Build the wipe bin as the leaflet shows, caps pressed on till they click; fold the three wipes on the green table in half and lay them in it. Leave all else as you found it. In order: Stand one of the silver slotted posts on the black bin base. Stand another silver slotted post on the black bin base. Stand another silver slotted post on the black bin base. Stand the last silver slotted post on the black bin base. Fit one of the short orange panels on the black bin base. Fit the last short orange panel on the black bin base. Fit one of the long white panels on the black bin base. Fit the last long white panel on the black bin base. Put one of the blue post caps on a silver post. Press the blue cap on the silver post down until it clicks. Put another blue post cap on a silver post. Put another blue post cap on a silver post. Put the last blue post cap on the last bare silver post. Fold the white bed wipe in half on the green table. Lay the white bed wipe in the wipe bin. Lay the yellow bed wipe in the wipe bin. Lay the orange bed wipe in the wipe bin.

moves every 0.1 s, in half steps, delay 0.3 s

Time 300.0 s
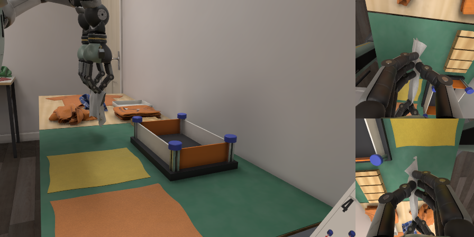C513 R437531485500600500411500455000t500494643i523504646m500511648r477505645e460438418 L418531521500600500589500545000t500510645i523499645m500493647r477498646e356443557

R540470482 L542470484e534468474
R544474481 L546474482e535462467
R546480479 L547478481e539470468
R547484478501502499500 L547484478501502499500
R547490478 L547490478
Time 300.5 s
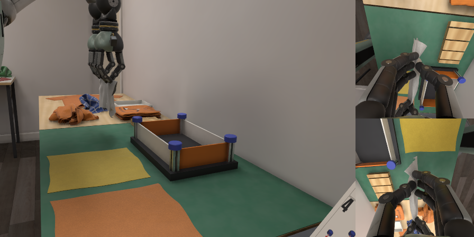C513 R447522481500600500410500456000t500494643i523504646m500511648r477505645e460430410 L429523518499600500590501544000t500510645i523499645m500493647r477498646e364434551

R548494476 L548494476
R548496476 L548496476
R550498478 L548498476
R548498476 L548498476
R548498476 L548498476
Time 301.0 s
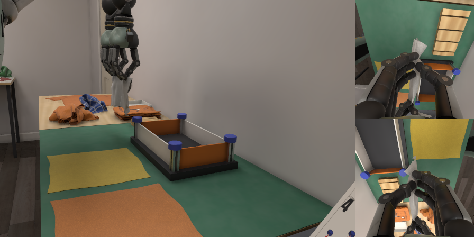C513 R460519476500600501410500457000t500494643i523504646m500511648r477505645e462429403 L443520512500600501590500544000t500510645i523499645m500493647r477498646e376429543

R548498476 L550498475
R548498476 L548498476
R548498476 L548498476
R550498475 L548498476e542500463
R548498476 L548498476e542500460
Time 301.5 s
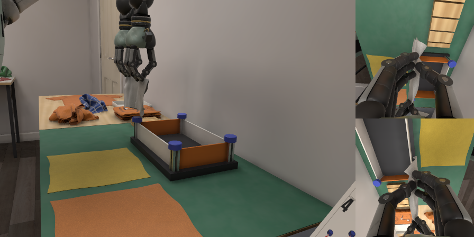C513 R474519470500600500410500457000t500494643i523504646m500511648r477505645e465429397 L457520507500600501590500544000t500510645i523499645m500493647r477498646e388429536

R548498476 L548498476
R548498476 L547498478
R550500478 L547498478
R549500479e500502500 L548500476499500499500
R547498478 L547500478
